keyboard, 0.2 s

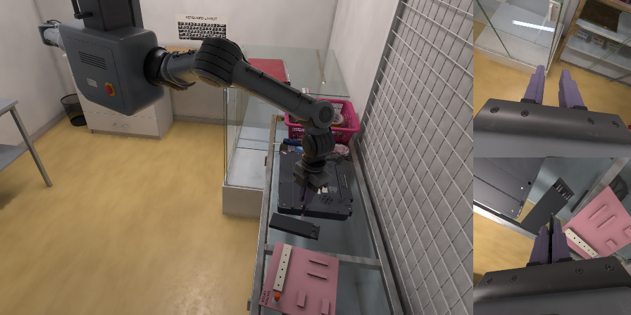R 227 652 655, 0 100 0, 56 0 -83, 9. L -383 594 1592, 74 67 3, 4 0 -100, 26. Base. Camera 1758, 1 60 80, 100 -2 0

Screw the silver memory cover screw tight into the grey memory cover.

R> d25 r1 w41 q5 x8
